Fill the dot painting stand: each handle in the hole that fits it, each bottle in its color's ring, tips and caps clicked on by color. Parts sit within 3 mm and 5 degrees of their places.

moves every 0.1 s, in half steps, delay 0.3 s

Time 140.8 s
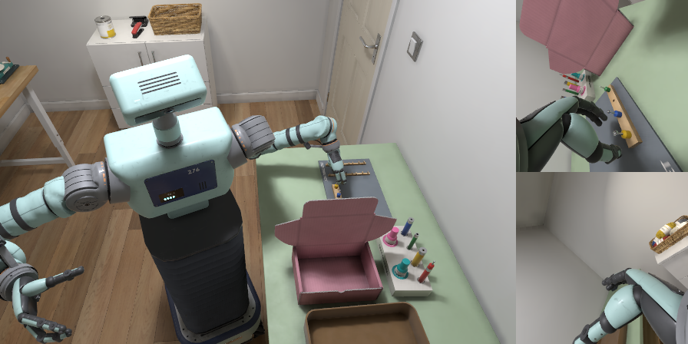C546 R419636308599490511511502401081t513490603i518589604m503590605e317673359 L570733466525597508470500595042t513488605i520434605m505433605e489717492

L500528500t500495500i500505500m500505500
L500520500t500495500i500505500m500505500
L500512500t500495500i500505500m500505500
L500506500t500495500i500505500m500505500
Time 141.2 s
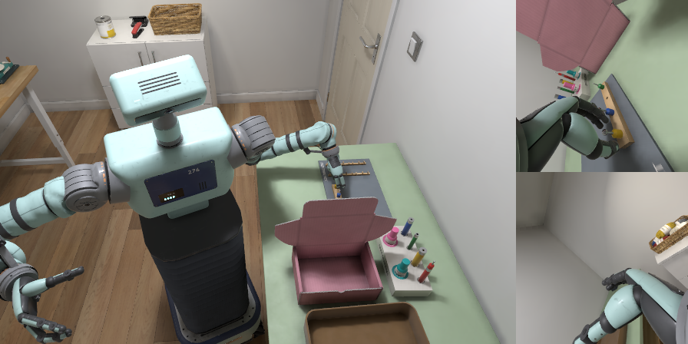C546 R420636308599490511511502401081t513490603i518589604m503590605e317673359 L570740466525597507470500595029t513481605i520440605m505439605e487721487

L500502500t500495500i500505500m500505500
Lt500495500i500505500m500505500
Lt500494500i500505500m500505500
Lt500494500i500505500m500505500
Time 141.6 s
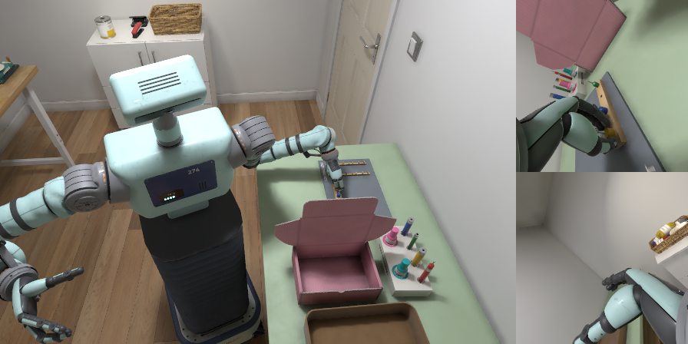C546 R419636308599490511511502401081t513490603i518589604m503590605e317673359 L570744466525597508470500595016t513475605i520447605m505446605e487723485

Lt500499500i500505500m500501500
Lt500495498i500502499m500502499
L502494502t500489496i499504498m500505497
L502488502t501483493i498505497m500507496
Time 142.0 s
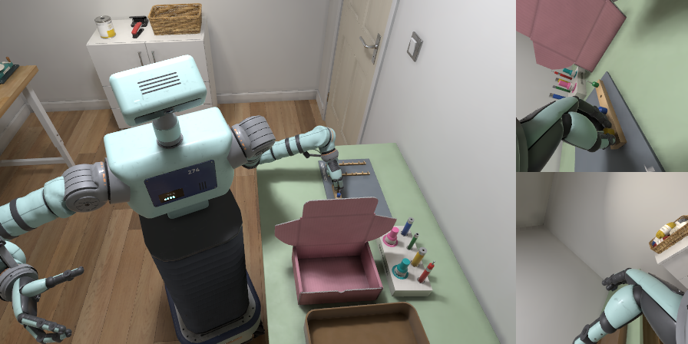C546 R419636308599490511511502401081t513490603i518589604m503590605e317673359 L570744466525597508470500595009t513472605i520451606m505450606e487723485

L500478500t501488496i499504498m500505497
L500472500
L500474502m499506498
L500478500e505494508
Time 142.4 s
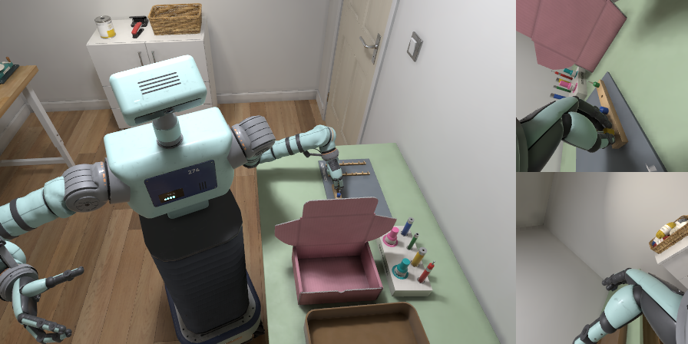C546 R420636308599490511511502401081t513490603i518589604m503590605e317673359 L570743466525597508470500595007t513470605i520452605m505450605e487722486

L500486500e504498502
L500494500
hold
hold
